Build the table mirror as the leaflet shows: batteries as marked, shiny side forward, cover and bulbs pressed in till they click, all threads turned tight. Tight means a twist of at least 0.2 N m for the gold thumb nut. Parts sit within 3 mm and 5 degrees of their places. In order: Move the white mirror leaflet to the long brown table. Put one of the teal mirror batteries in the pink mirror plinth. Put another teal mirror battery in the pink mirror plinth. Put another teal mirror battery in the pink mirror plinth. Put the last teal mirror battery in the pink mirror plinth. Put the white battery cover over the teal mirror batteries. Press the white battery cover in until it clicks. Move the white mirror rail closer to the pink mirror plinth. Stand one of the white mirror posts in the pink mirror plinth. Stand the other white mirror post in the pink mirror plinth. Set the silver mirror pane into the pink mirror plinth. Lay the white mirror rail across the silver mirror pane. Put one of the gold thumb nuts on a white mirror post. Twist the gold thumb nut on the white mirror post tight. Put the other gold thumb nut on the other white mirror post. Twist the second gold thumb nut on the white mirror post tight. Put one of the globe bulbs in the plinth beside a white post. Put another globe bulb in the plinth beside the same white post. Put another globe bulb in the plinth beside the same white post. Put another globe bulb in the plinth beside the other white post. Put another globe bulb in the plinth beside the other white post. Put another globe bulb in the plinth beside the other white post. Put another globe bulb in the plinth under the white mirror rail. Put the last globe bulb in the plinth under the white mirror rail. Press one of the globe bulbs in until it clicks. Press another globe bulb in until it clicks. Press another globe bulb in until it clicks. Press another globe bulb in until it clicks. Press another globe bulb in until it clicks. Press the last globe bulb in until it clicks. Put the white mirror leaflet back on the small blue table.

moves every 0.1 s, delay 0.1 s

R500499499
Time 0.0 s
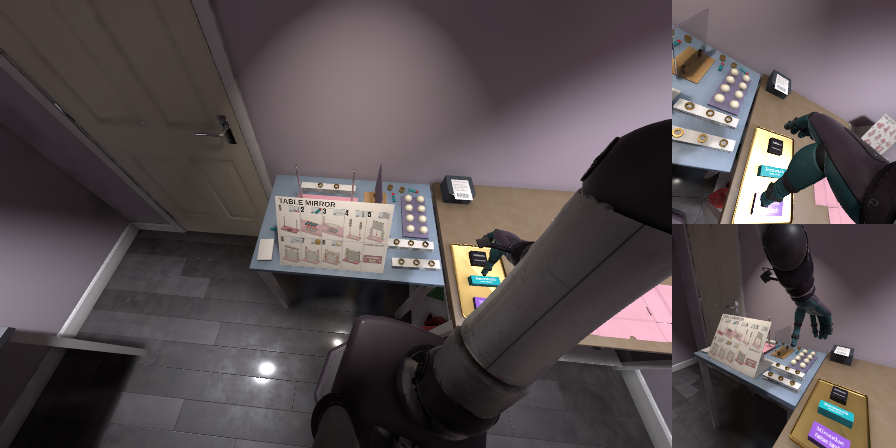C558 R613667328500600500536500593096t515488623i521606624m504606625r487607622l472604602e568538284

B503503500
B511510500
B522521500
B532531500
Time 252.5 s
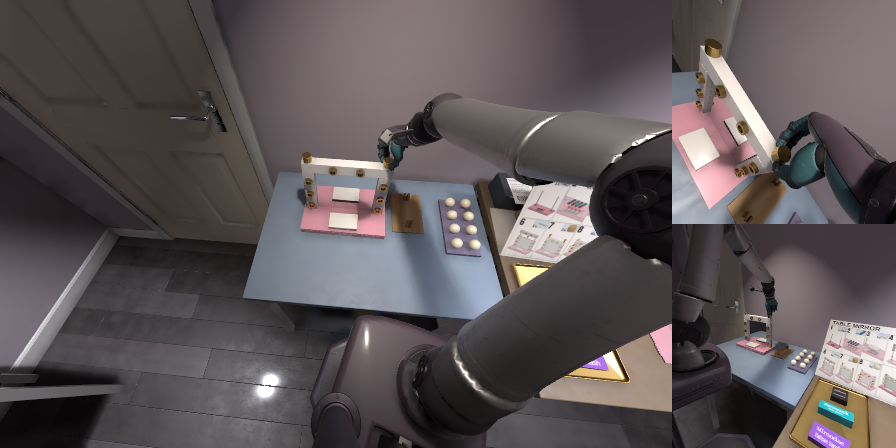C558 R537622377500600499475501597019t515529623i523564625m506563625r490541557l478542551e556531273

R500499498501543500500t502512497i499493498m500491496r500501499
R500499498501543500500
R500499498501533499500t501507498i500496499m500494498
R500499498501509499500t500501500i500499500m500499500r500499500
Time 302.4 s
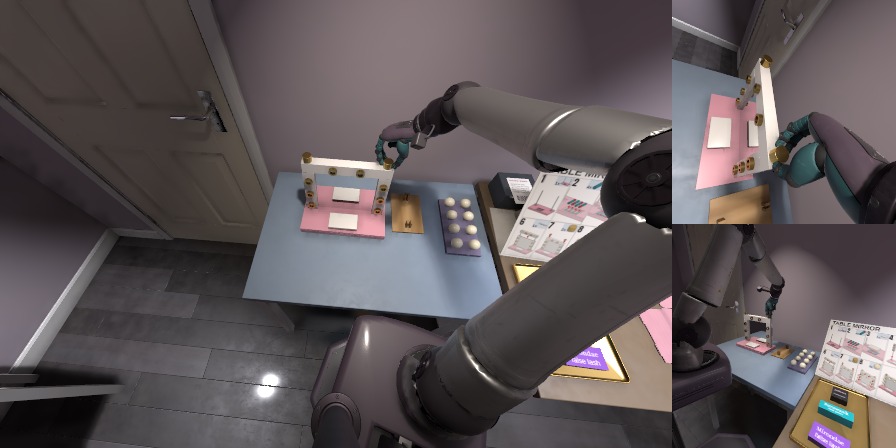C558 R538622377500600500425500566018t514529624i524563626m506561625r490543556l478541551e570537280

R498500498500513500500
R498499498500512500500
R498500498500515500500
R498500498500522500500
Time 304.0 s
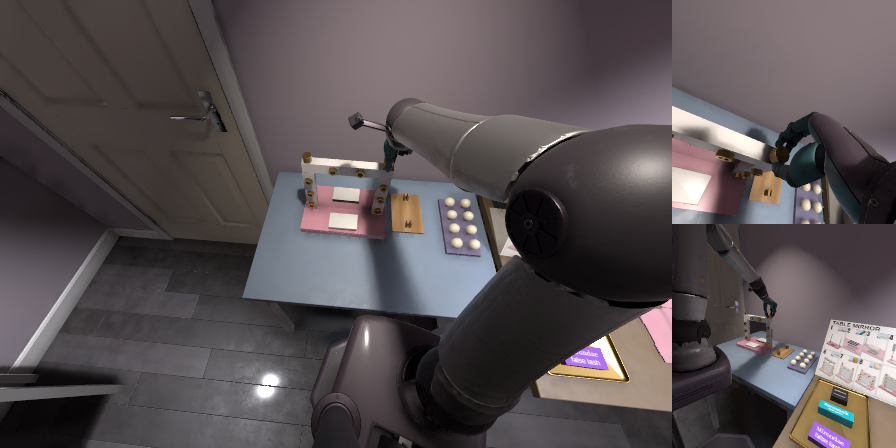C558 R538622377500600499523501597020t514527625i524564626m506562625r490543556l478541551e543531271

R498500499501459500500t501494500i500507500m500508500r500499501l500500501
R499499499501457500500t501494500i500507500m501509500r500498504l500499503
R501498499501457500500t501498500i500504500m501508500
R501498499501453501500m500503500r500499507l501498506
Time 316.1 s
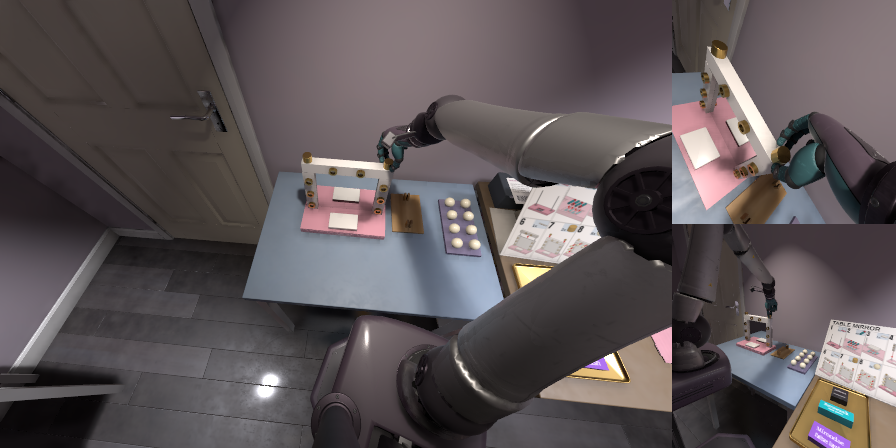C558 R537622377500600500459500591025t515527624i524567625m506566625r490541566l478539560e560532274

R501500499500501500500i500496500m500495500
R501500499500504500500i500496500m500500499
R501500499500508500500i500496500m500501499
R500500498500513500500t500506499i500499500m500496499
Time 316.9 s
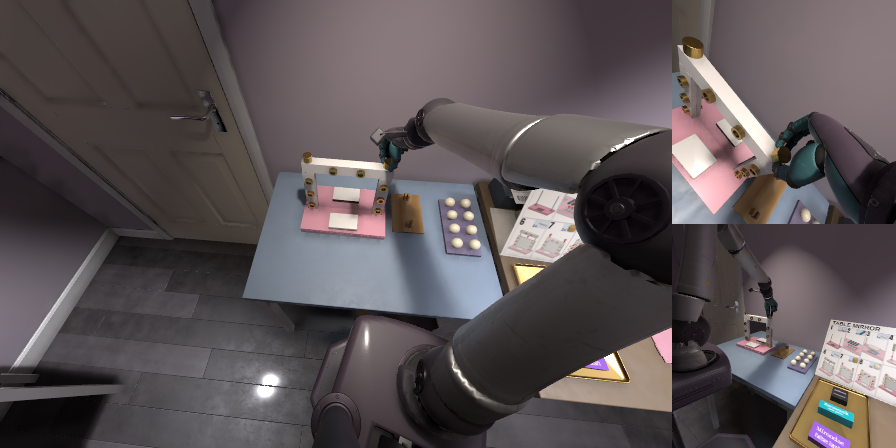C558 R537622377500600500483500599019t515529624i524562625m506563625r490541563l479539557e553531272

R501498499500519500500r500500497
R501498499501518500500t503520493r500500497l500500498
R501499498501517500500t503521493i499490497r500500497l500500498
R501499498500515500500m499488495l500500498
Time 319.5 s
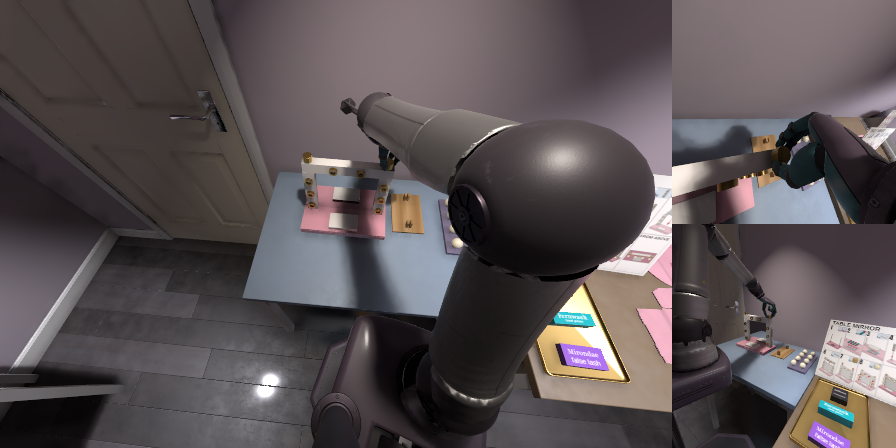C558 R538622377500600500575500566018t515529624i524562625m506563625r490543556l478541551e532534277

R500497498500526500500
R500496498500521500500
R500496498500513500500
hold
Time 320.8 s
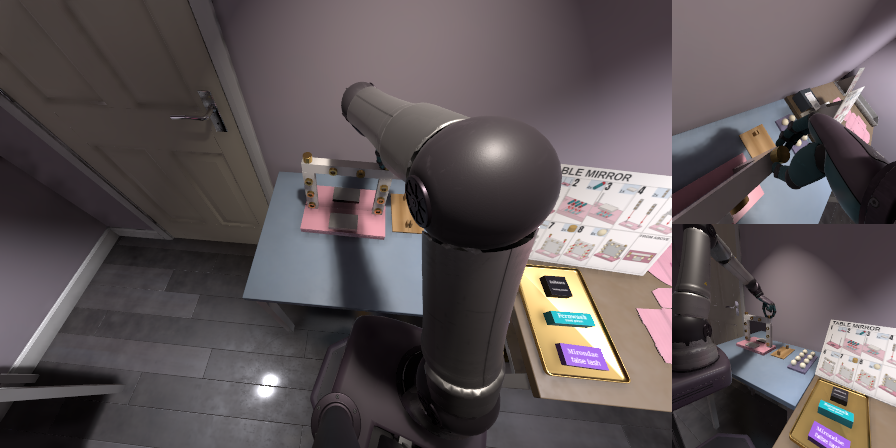C558 R537622377500600500591500542025t514526624i524566625m506567626r490543556l478541551e529536281

R501500498500463500500t500496500i500505500m500505499r500498506l500499504
R501499498500458500500i500501500m500501500r500499504l500499503
R501499498500457500500l500499504
R501498498500456500500t501500500r500500502l501499504
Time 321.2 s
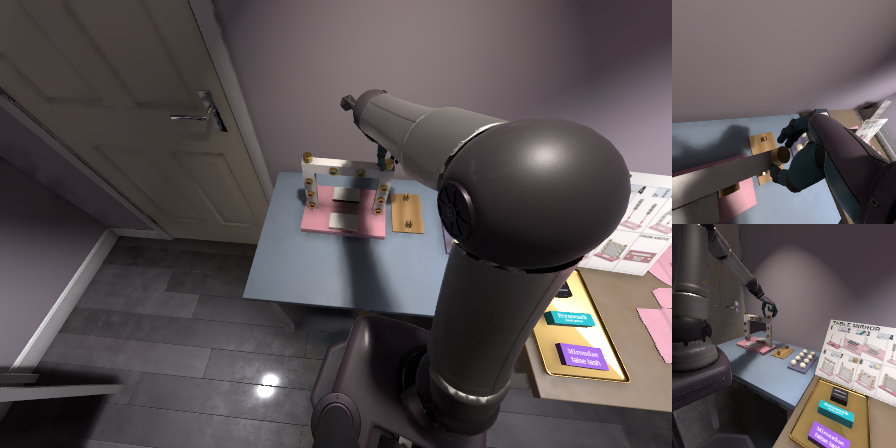C558 R537622377500600499567500574036t514521624i524572625m506573625r490540561l478540555e536532274

R501499498501456501500r500500502l501500504
R501499498501457501500r500500502
R501499498501458501500r500500502
R501498499501458500500r500500502
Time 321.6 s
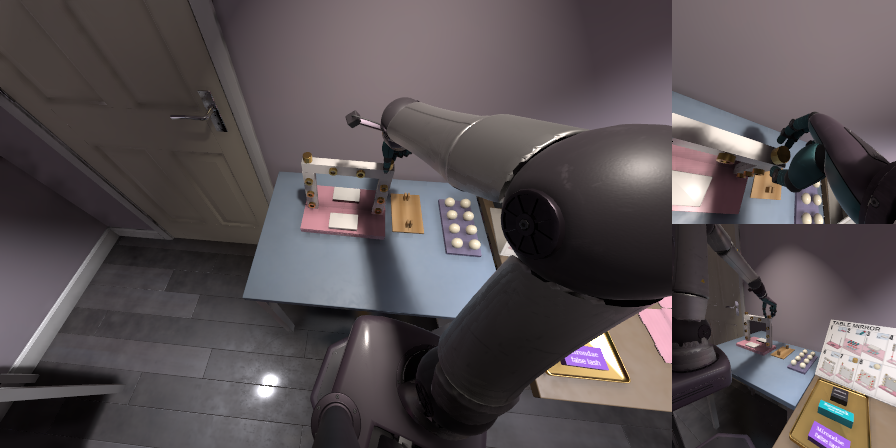C558 R537622377500600499523501597036t515521624i524572625m506572625r490540564l479539559e545530271

R502498499501458500500r500500502
R502498499500457501500
R501498499500457501500
R501497499501458502500
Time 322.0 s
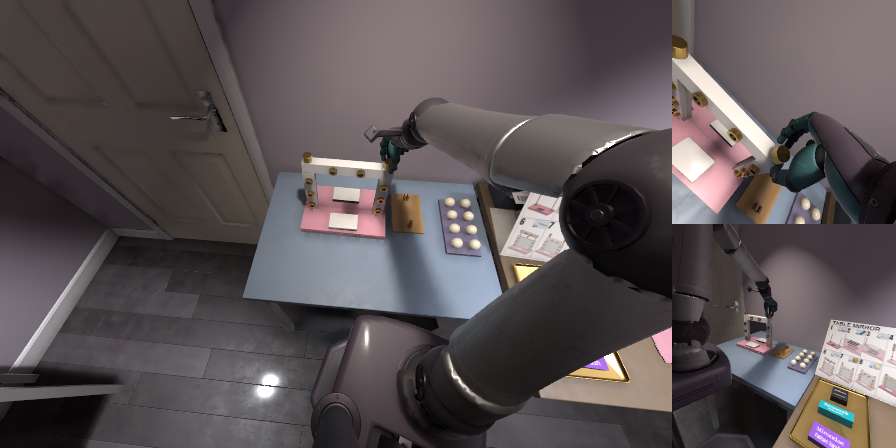C558 R538622377501600499475501597036t515521624i524572625m506572625r490540566l479539560e556531272

R500497499501468502500
hold
hold
R500499499
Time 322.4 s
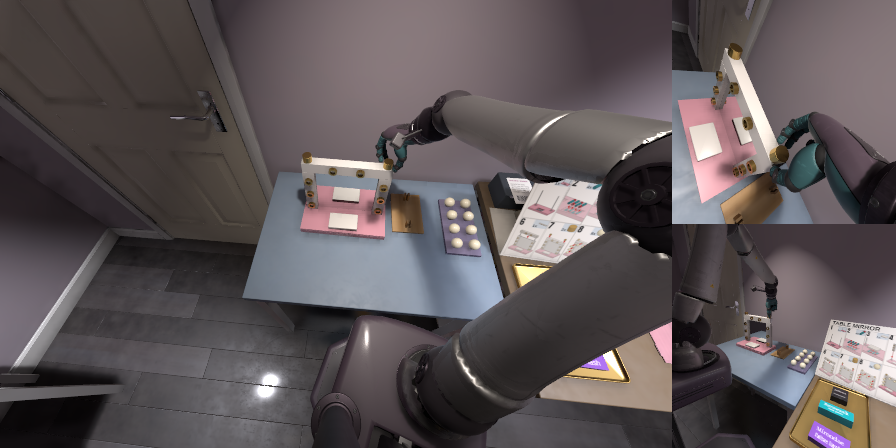C558 R538621377500600500445500583036t515521624i524572625m506572625r490540566l479539560e563533275

hold
hold
R500500499t500504500i500495500m500495500
R500501499
Rt500504500i500495500
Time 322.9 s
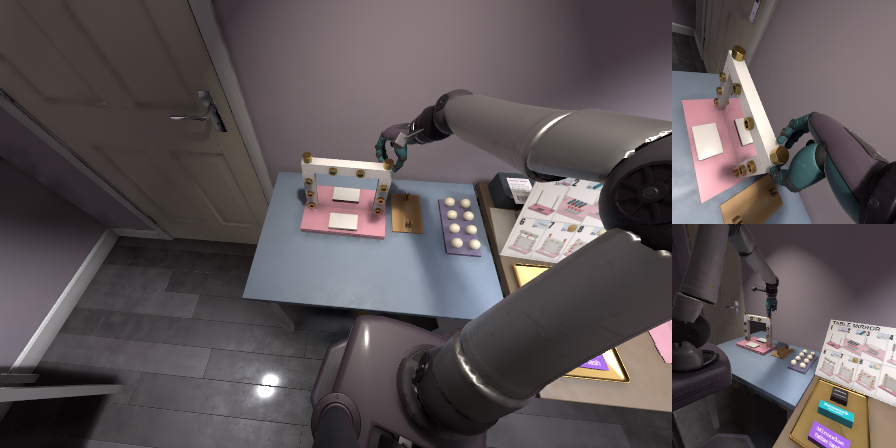C558 R537621377500600500444500583031t515523624i524569625m506570625r490540566l479539560e563533276

Rt500503500i500495500m500495500
Rt500503500i500495500
Rt500503500i500495500m500495500
R500499499500504500500t500504500i499500500m500495500
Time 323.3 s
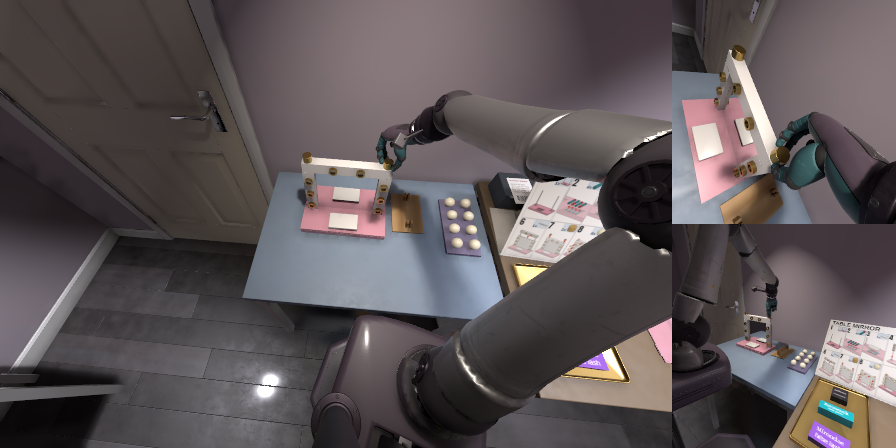C558 R537622377500600500444500583023t515526624i524564626m506565625r490540566l479539560e564534276

R501499499500508500500t500505499i499497499m500497499
R501500498500514500500t501517495i498491497m500493496r500500498l500500498
R501500498500519500500t502521493i498489496m500491495r500500497
R500500498500523500500l501500497
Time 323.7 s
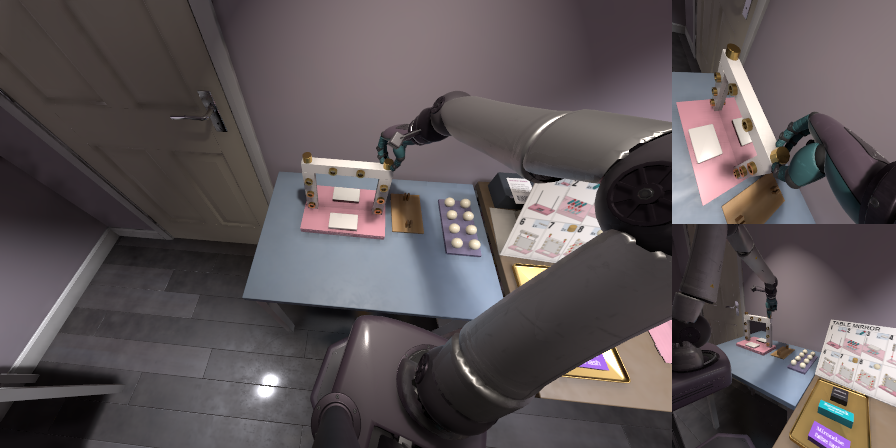C558 R537622377500600500453500588020t515528624i524563625m506563625r490540565l479539559e560532274

R500499499500524500500t503520494i499489497m499489496r500500497
R500499499500524500500r500500497l501501497
R500499499500524500500t504522493i498488497m499488496
R500499498500525500500t505525491i497487496m500488495r500500497l500500498
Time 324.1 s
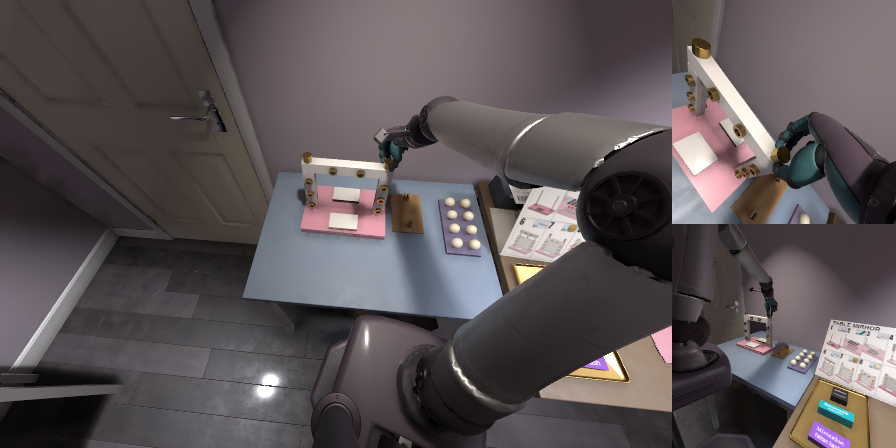C558 R537622377500600499478500598018t514529624i524562625m506563625r490540561l479540556e553531272

R500499498500525500500t505528489i497486495m500487494l500500498
R500499498500525500500t505529489m500486494r500501497l500500498
R500499498500524500500i498485494l500501498
R500499498500524499500t506529489l500501498
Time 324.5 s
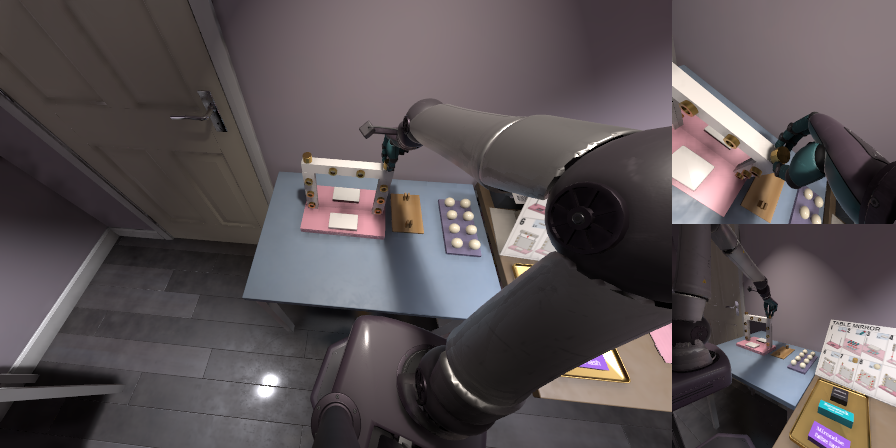C558 R537622377499600500507500600018t513529624i524562625m506563625r490541558l479540553e546530270

R500499498500524499500
R500499498500525499500t507529489m499485493r500501499l500501499
R500499499500525500500
R500499499500525500500
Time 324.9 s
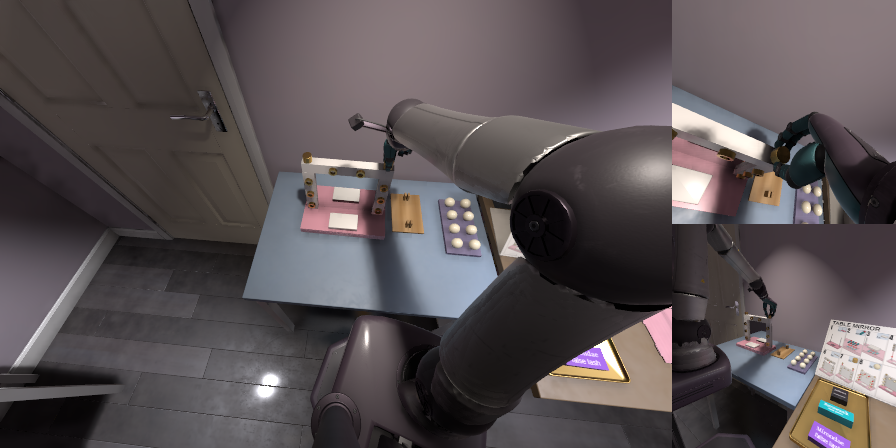C558 R537622377500600500533500594017t513529624i525561625m507563625r490541557l478541551e540531271

R500499499500525500500t508529489r499501499
R500499498500525500500
R500499498500524500500
R500499498500519500500t509529489i496486495
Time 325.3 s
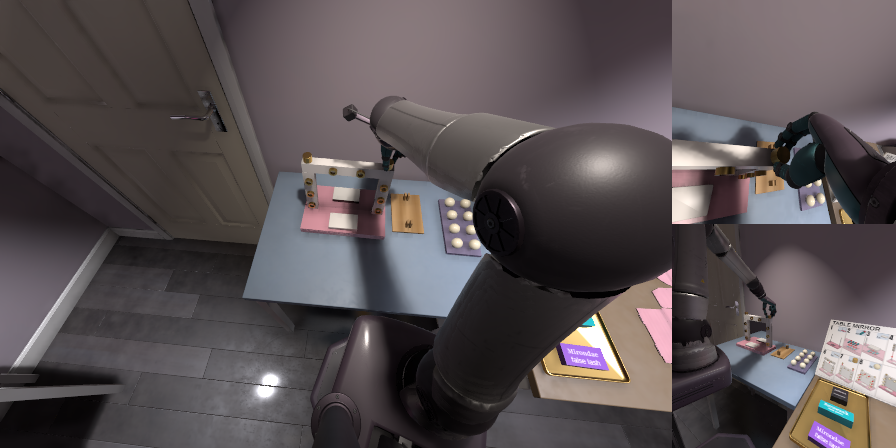C558 R537622377500600500558500581017t513529624i525561625m507563625r490542556l478542551e535532274

R500499499500514500500
R500499499500510500500
R500499499500509500500t510529488r500501500
R500499498500509500500
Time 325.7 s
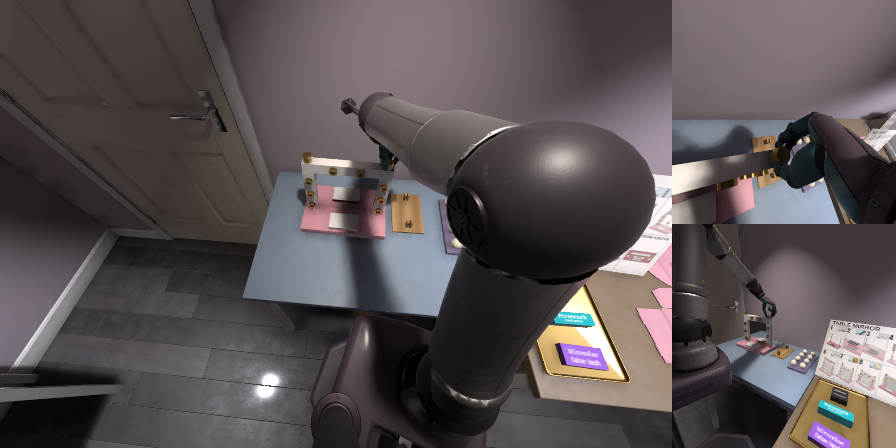C558 R537622377500600500571500571017t513529624i524561625m507563625r490542556l478542551e533533276

R500499498500510500500
R500499498500514500500
R500499499500518500500
R500499499499517500500t511528488i497485494m498484492
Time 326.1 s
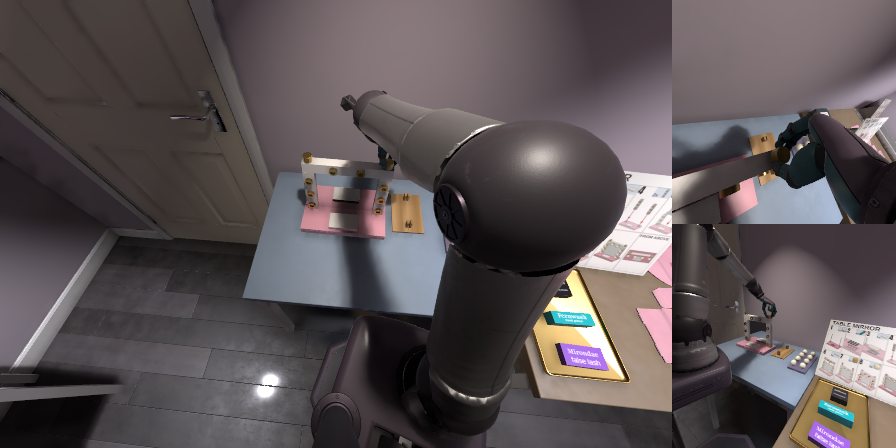C558 R537622377500600501579500561017t513530624i524561625m507563625r490543556l478542551e531534278

R500499499500514500500
R500499498500510500500
R500499498500509500500
R500499498500509500500
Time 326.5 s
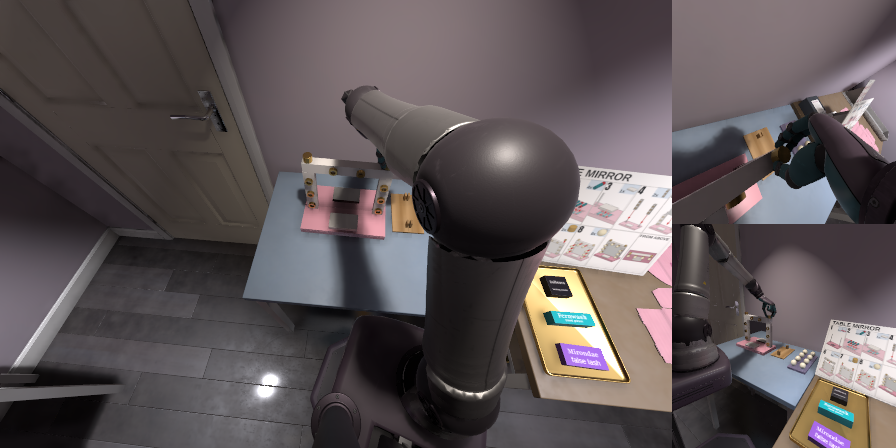C558 R537622377500600500587500549017t514530623i525561625m505563625r490543556l478542551e528536280

R500499498500508500500
R500499499500506500500
hold
R501499498500499500500
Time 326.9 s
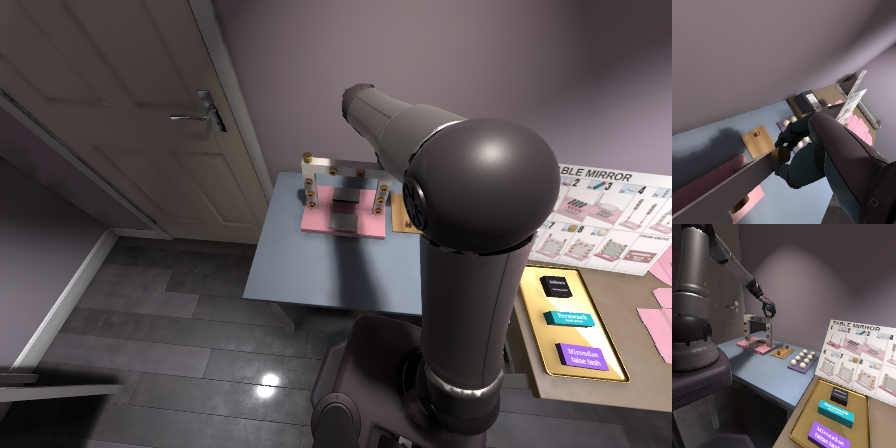C558 R537622377500600500591500542017t514530623i525561625m504563625r490543556l478542551e527537281

hold
hold
hold
Rt510528489i496484494m501485493
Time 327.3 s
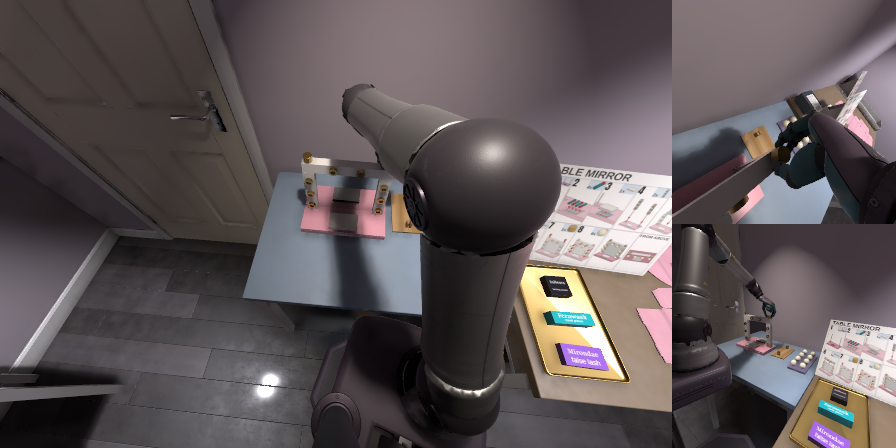C558 R537622377500600500590499544017t515530623i525561625m504563625r490543556l478542551e528537281

R500499499500502500500
R500499499500506500500
R500499498500509500500
R500499498500512500500
R500499498500512500500
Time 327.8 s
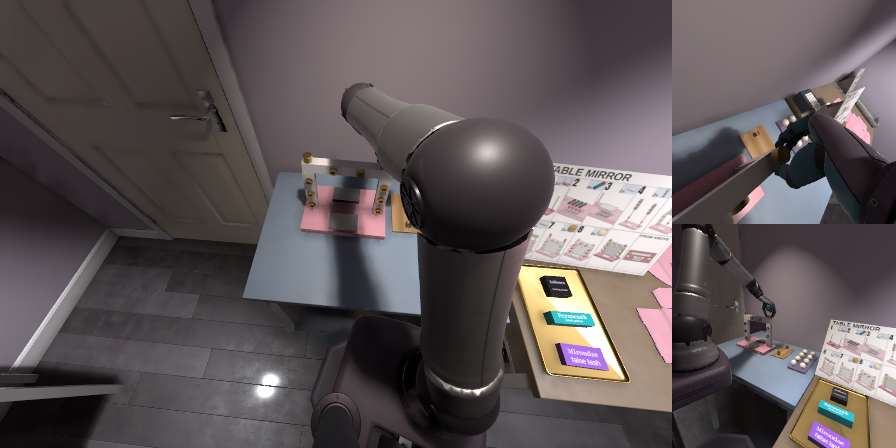C558 R537622377501600500592499538017t515530624i524562625m506563625r490543556l478542551e526537282

R500499498500512500500
R500499498500510500500
hold
hold
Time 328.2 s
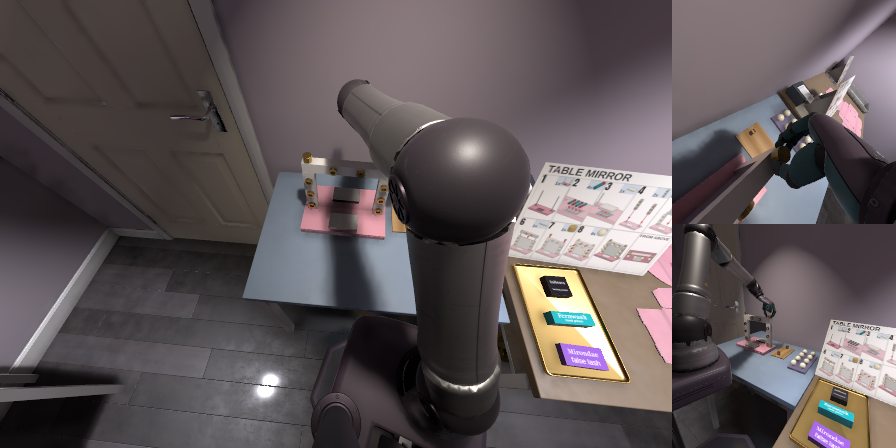C558 R537622377501600500596499527017t514530623i524562625m506564625r490543556l478542551e525539284

hold
hold
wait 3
Rt512528489m499483492
hold
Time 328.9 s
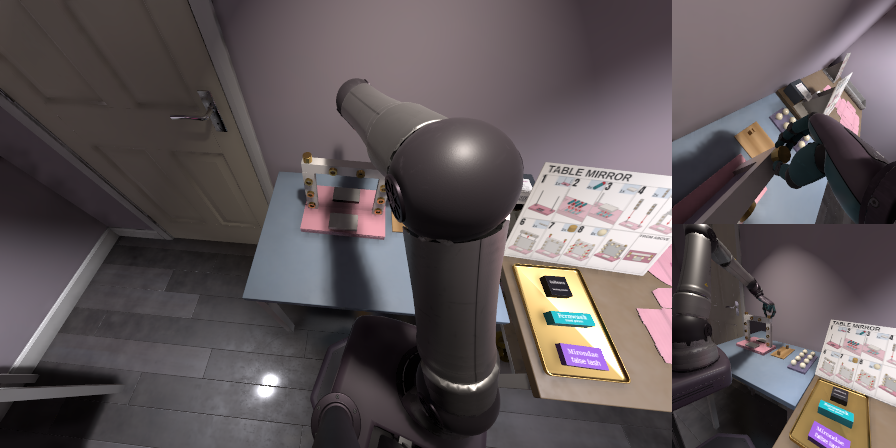C558 R537622377501600500597499526017t514530623i524562625m506564625r490543556l478542551e525539284

hold
Rt508517495i498490497m500489496
R501498498t501503499i500498499m500498499
Rt500498500i500502500m500502500
Rt500496500i499504500m500504500
Rt501493500i500509500m500507500r500499501l500499501
Rt501491501i500511500m501509500r500500503l500500503
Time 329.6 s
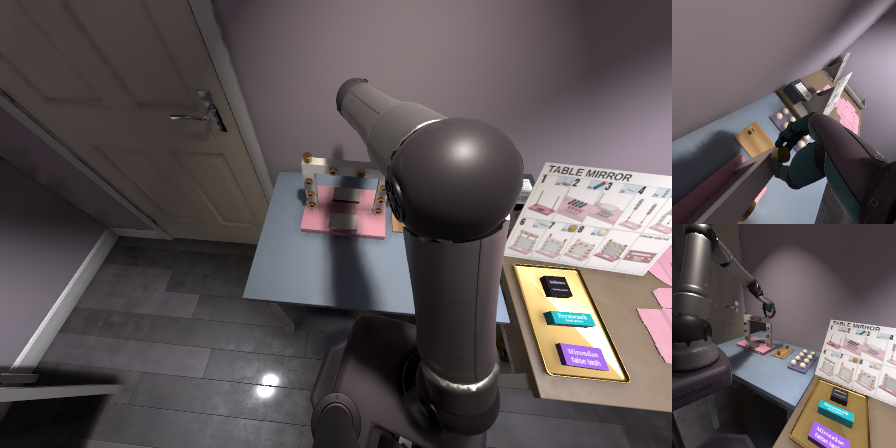C558 R537622377501600500597499526024t514527624i524565626m505567625r490543556l478542551e525539285

Rt501494501i499509500m501505500r500498506l500499504
Ri499503500r500499503
R501493499r500497504l501498505
R501481499i500498500r500499505l501498503
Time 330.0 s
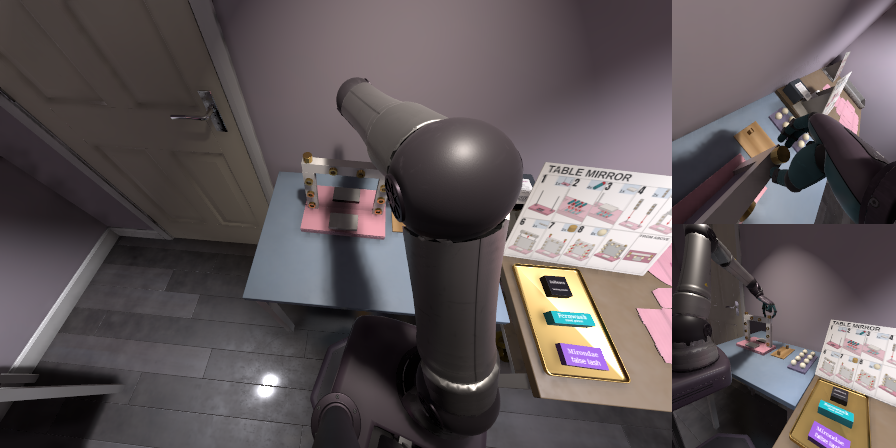C558 R537622377501600500597499525039t515520625i524575626m506574625r490541561l478541555e525539285

R504471498500494500500t500497500i500502500m500503500l501499503
R510468498498483498500r500500502
R521476496496470496500t500498500r500500501l500500501
R534489494494460494500
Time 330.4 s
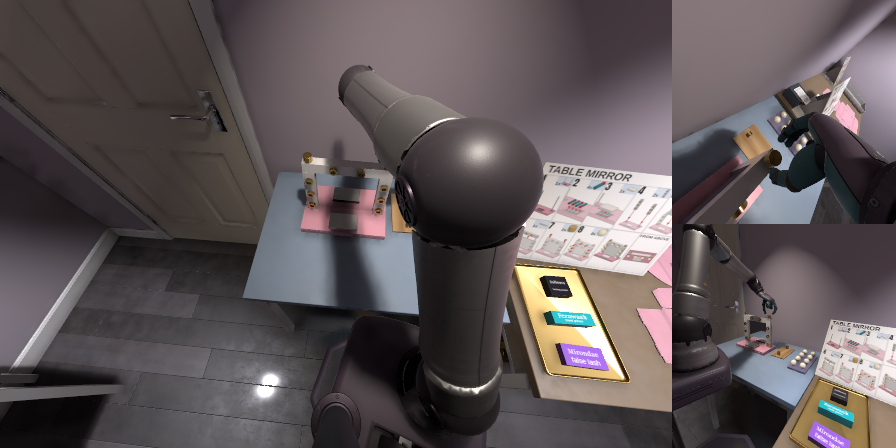C558 R539613377502600499594499535043t515518625i524576626m507576625r490540565l479539559e529536280

R546506491493454492500
R555521488493451490500
R559533485493452488500
R560540482493453486500
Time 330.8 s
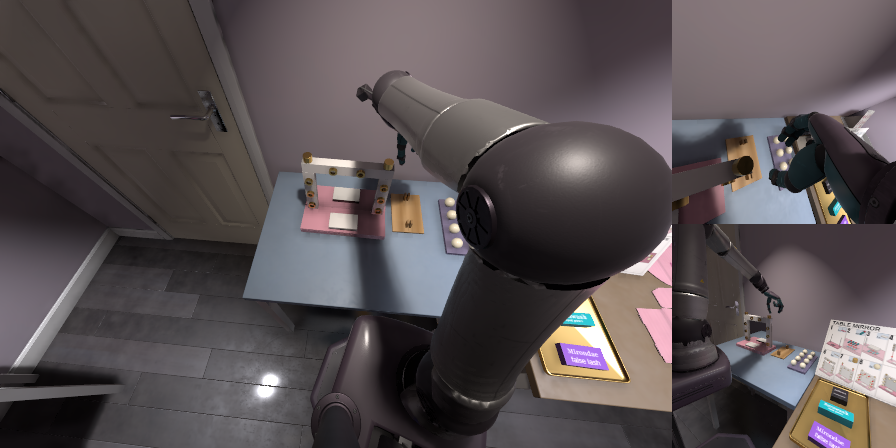C558 R554615375513599494564496577044t515517625i524576626m506577625r490540566l478539559e538531271

R558544481494455485500
R555546482495457484500
R552549484496457484500
R550553487498457484500
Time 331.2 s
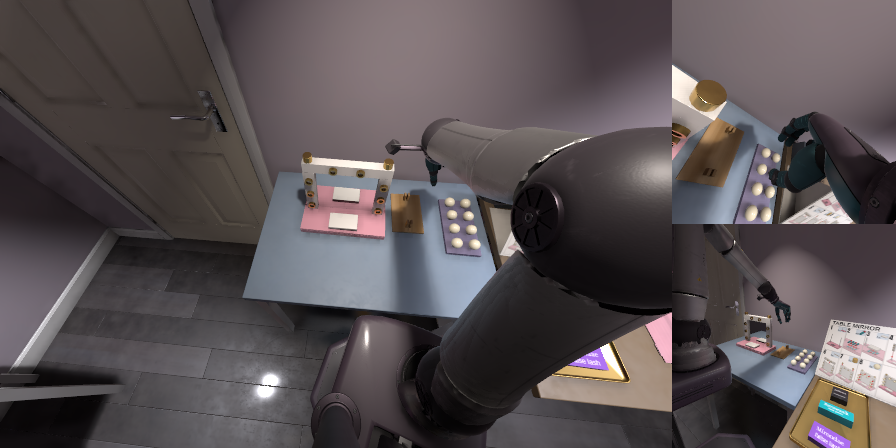C558 R574630370532595498517496599044t515517625i524576626m506577625r490540566l478539559e545531272

R549556490500457484500
R546559493502458485500
R540560496503460487500
R535560498503465489500
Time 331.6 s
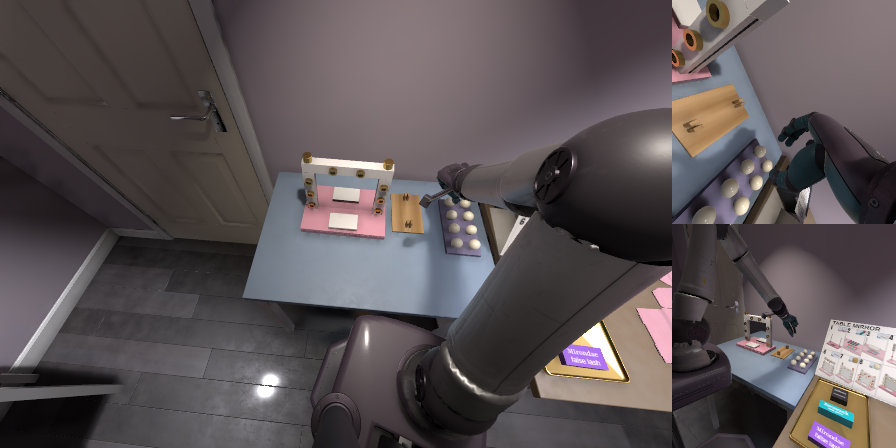C558 R590648368546587517468498595044t515517625i524576626m506577625r490540566l478539559e556536284

R528553500503472492500
R520544502502482495500
R513531502502490498500
R506517501501496499500
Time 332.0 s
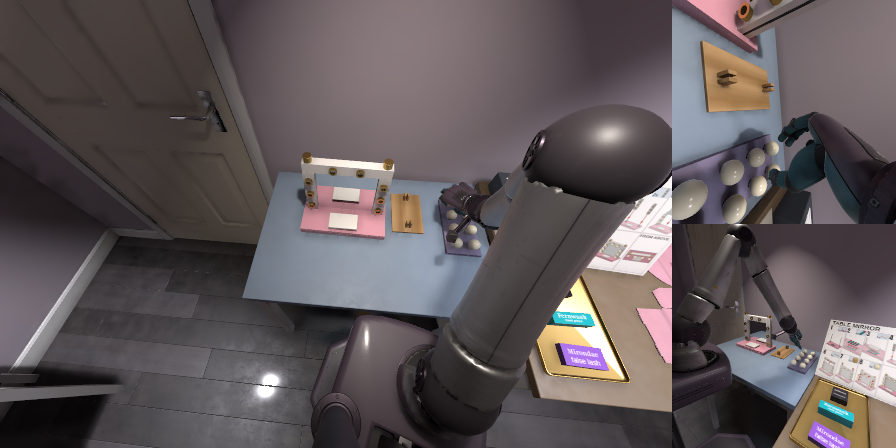C558 R599665369546583533441500581044t515517625i524576626m506577625r490540566l478539559e564546298

hold
hold
hold
hold
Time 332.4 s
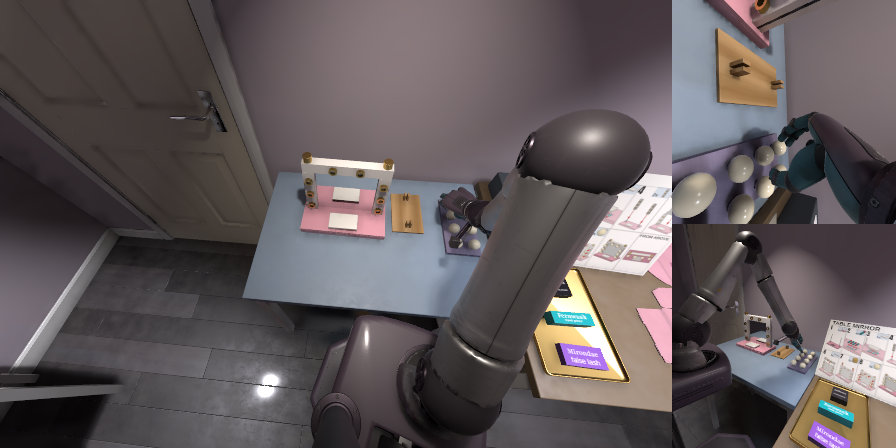C558 R600668369545582535439500579044t515517625i524576626m506577625r490540566l478539559e565547300

hold
R500499500
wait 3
R501507501
R503515502
R504521503e503517519
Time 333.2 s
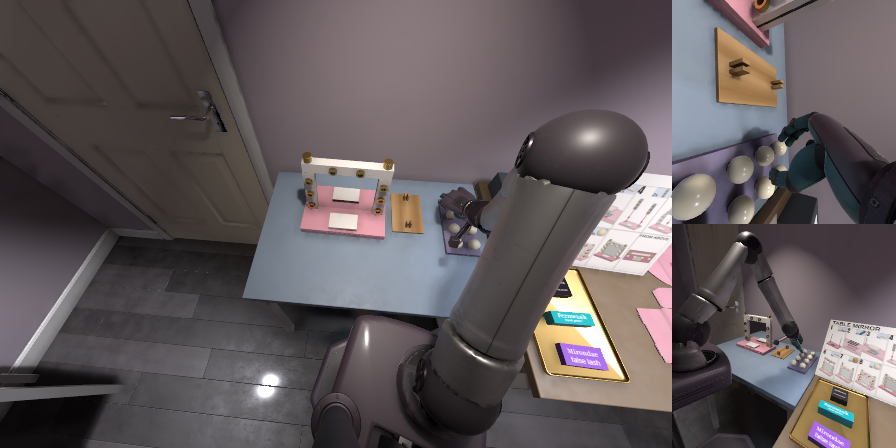C558 R600670370545582535439500579044t515517625i524576626m506577625r490540566l478539559e566549302

R505522503
R504518502
R504513501t500506500i500495500m500495500
R503508500
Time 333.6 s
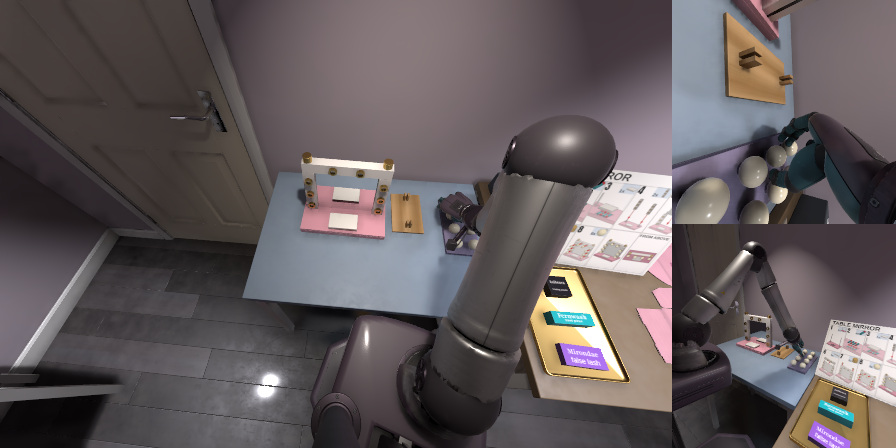C558 R601676371545582535439500579042t515518625i524575626m506576625r490540566l478539559e567554307

Rt500506500i500495500m500495500
Rt500505500i500494500m500495500
R500500500t500505500i500494500m500495500
Rt500505500i500494500m500494500
